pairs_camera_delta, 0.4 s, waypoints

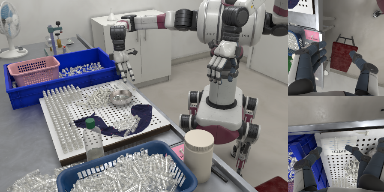R -120 -111 1449, 4 88 48, 45 41 -79, 63, tips 0 -48 145, 23 102 129, 0 33 147, -23 102 129. L 306 -69 1047, -11 94 32, 85 -8 52, 63, tips 0 47 145, 23 -34 147, 0 -34 147, -23 -34 147. Camera 676, -4 -88 -48

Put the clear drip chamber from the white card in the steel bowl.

R: position x=+0 y=+13 z=+7 rotation rx=-0.1 ry=+0.0 rz=+0.0 grip=-25 thumb thumb_x=+0 thumb_y=+16 thumb_z=+0 index index_x=+0 index_y=+0 index_z=+0 middle middle_x=+0 middle_y=-11 middle_z=+0 ring ring_x=+0 ring_y=+0 ring_z=+0 | L: position x=+0 y=+0 z=+0 grip=-27 thumb thumb_x=+0 thumb_y=-18 thumb_z=+0 index index_x=+0 index_y=+11 index_z=+0 middle middle_x=+0 middle_y=+11 middle_z=+0 ring ring_x=+0 ring_y=+11 ring_z=+0
